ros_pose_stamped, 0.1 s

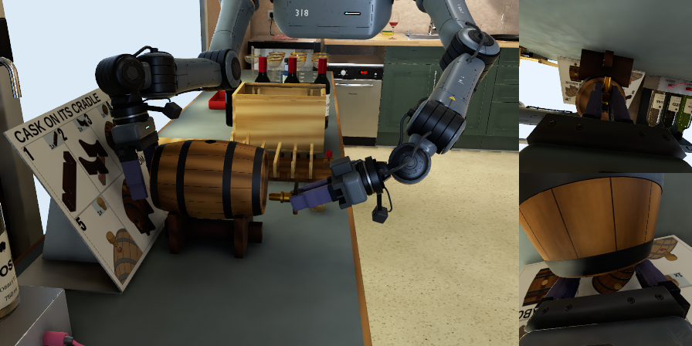R 665 -274 108, 7 21 -98, 99 10 9, 92. L 634 10 92, 10 -92 -38, 99 10 0, 17. Base. Camera 1455 124 464, -91 -21 -36, -22 97 0
right_pose: {position: {x: 0.6653, y: -0.2738, z: 0.1081}, orientation: {x: -0.662, y: -0.741, z: -0.101, w: 0.044}}
right_gripper: {position: 0.0921}
left_pose: {position: {x: 0.6339, y: 0.0100, z: 0.0920}, orientation: {x: 0.557, y: 0.616, z: -0.371, w: 0.416}}
left_gripper: {position: 0.0166}
base: {forward: 0.0000, left: 0.0000, turn_left: 0.000}

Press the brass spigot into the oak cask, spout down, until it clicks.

right_pose: {position: {x: 0.6648, y: -0.2737, z: 0.1081}, orientation: {x: -0.662, y: -0.741, z: -0.102, w: 0.044}}
left_pose: {position: {x: 0.6343, y: 0.0072, z: 0.0925}, orientation: {x: 0.555, y: 0.615, z: -0.374, w: 0.417}}
left_gripper: {position: 0.0000}
base: {forward: 0.0001, left: 0.0000, turn_left: 0.000}
